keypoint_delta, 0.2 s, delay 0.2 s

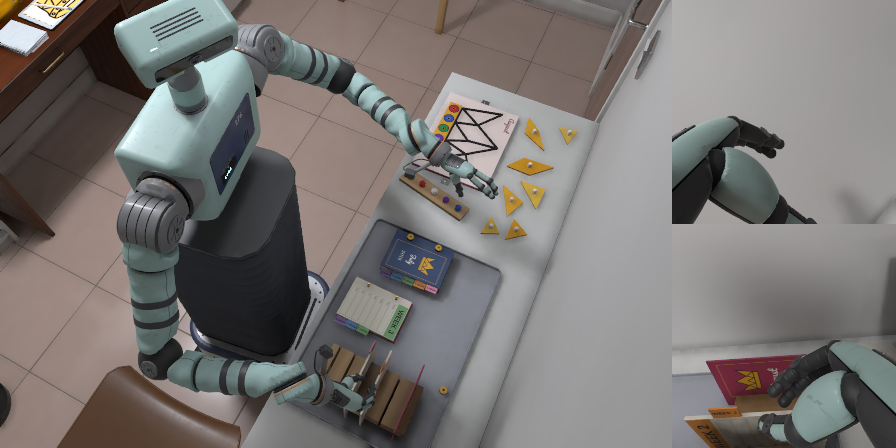R 42 1269 330, 45 69 56, 65 17 -74, 15, tips 13 25 105, 20 53 105, 6 54 105. L 321 1210 775, 53 75 -39, -61 66 44, 81, tips 13 10 103, 18 -89 104, 3 -90 105. Base. Camera 1438, -1 87 50, 100 2 0

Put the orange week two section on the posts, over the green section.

R507500472483520485487507502t500500500i500500500m500499500 L500500500 B500500500
